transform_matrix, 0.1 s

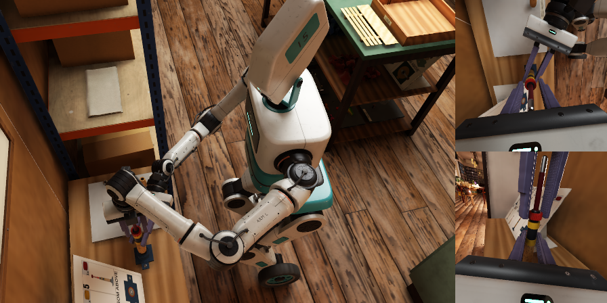R 534 266 131, 36 92 -17, 93 -36 0, 26. L 531 260 199, 0 0 -100, -99 -16 0, 41. Base. Camera 387 796 1311, -12 -58 -81, -99 14 5
right matrix: 0.060 0.932 0.357 0.534 0.160 -0.362 0.918 0.266 0.985 0.002 -0.171 0.131; gripper: 0.026
left matrix: 0.161 -0.987 -0.004 0.531 -0.987 -0.162 0.003 0.260 -0.004 0.004 -1.000 0.199; gripper: 0.041
base: 0.000 0.000 0.000

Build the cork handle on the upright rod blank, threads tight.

right matrix: 0.061 0.932 0.357 0.534 0.159 -0.363 0.918 0.266 0.985 0.001 -0.170 0.131; gripper: 0.000
left matrix: 0.578 -0.816 0.003 0.531 -0.816 -0.578 0.004 0.259 -0.001 -0.005 -1.000 0.198
